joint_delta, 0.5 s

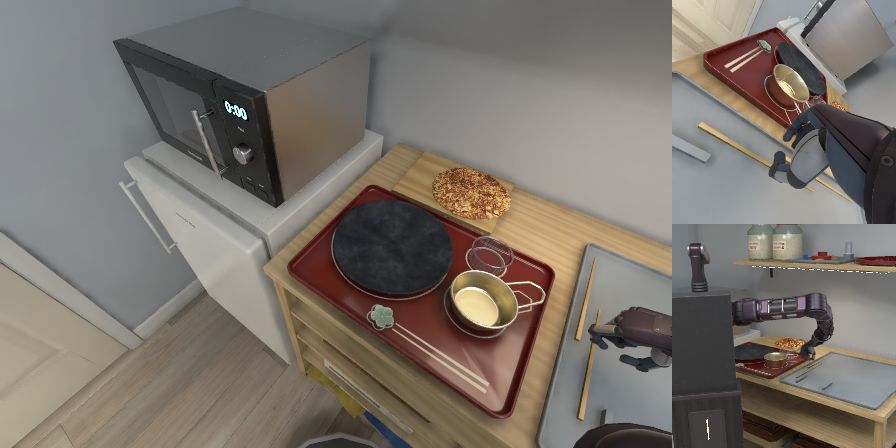R joints 68 119 -105 103 142 -43 -89, 210 -476 885, 0 0 -100, 80 60 0, 8, tips 15 25 90, 15 54 91, 5 36 63, -8 34 55, -17 33 50. Torso joints 662. Base. Head -10 48. Camera 126 -17 1381, 65 -11 -75, -17 -98 0

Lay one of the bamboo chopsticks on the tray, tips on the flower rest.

R567444371446535546427499t500500499i500500500m500501500r500500500l500500500 B500500500
